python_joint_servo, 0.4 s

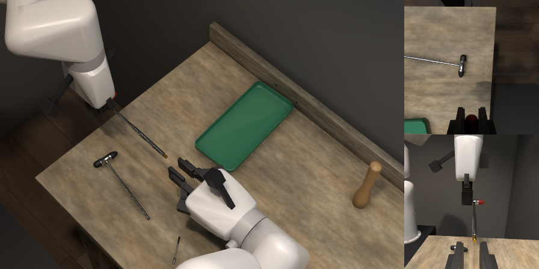R joints 53 -1 -54 143 88 90 -145, 418 -85 1011, -3 100 -1, 100 3 3, 18. L joints 66 -22 -32 124 -12 75 -140, 398 145 1031, 0 0 -100, -1 100 0, 15. Camera 27 -536 2136, 36 37 -85, 71 -70 0
right.servo_j([0.929, -0.011, -0.934, 2.500, 1.532, 1.576, -2.526])
right.gripper.move(0.018)
left.servo_j([1.154, -0.379, -0.555, 2.173, -0.204, 1.301, -2.448])
left.gripper.move(0.015)

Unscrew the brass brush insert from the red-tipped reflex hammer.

right.servo_j([0.930, 0.016, -0.929, 2.521, 1.593, 1.600, -2.533])
left.servo_j([1.156, -0.381, -0.552, 2.170, -0.204, 1.305, -2.453])
left.gripper.move(0.000)
